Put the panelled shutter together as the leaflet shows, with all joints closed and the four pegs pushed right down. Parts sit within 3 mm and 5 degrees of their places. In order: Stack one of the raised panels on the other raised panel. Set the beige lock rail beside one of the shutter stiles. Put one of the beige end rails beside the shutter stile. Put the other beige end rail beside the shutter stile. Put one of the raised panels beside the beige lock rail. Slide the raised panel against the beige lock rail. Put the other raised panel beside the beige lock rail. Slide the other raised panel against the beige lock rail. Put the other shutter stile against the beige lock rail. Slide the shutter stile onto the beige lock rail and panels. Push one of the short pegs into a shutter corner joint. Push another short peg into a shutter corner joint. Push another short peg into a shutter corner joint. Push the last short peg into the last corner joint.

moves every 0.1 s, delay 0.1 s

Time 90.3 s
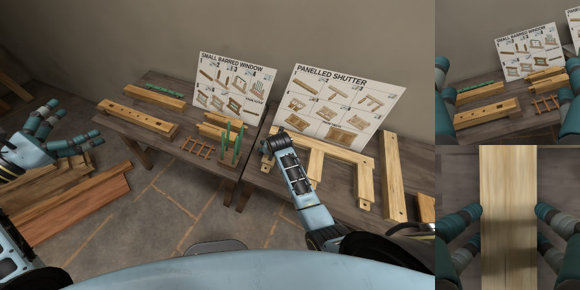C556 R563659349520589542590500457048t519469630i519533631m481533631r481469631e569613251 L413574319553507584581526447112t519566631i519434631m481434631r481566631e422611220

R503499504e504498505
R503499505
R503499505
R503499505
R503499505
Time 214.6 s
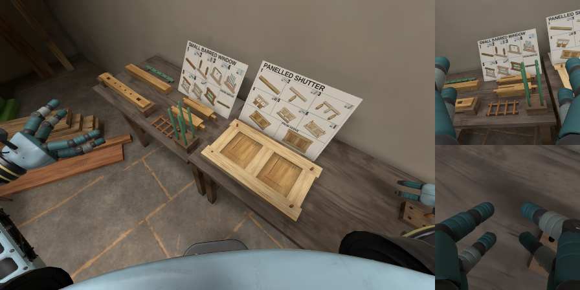C556 R669638294515584552596501471025t519479631i519521631m481521631r481479631e598599222 L413575319553507584581526447112t519566631i519434631m481434631r481566631e422611220

R553502464499508499500
R546503470499508499500
R534505477499508499500
R520505486499506499500
R509504493
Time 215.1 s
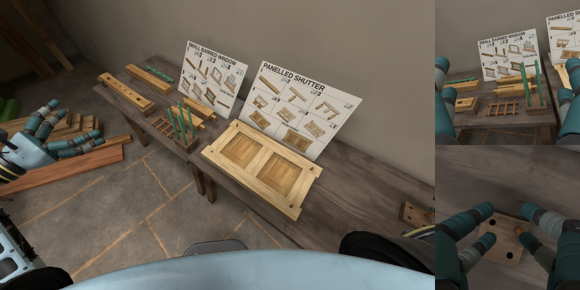C556 R690640280520584551592501461025t519479631i519521631m481521631r481479631e607592226 L413575319553507584581526447112t519566631i519434631m481434631r481566631e422611220

R503501497
hold
hold
hold
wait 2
R498499500
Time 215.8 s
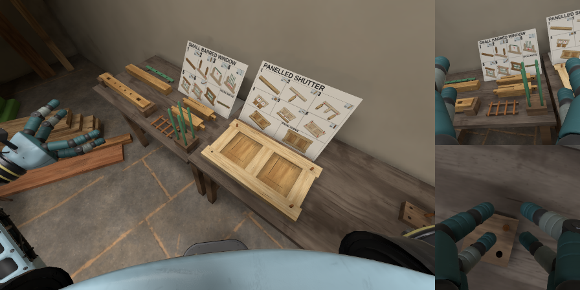C556 R693641278523584549591500458025t519479631i519521631m481521631r481479631e608591226 L413575319553507584581526447112t519566631i519434631m481434631r481566631e422611220

R497499500
hold
hold
hold
R500503502
R501507504
